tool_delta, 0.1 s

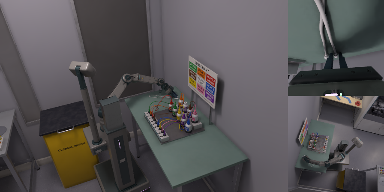R 221 1279 2016, 69 71 -15, 22 0 98, 17. Base. Camera 1295, -4 53 85, 100 9 0

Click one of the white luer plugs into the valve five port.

R502500502500500500499 B500500500
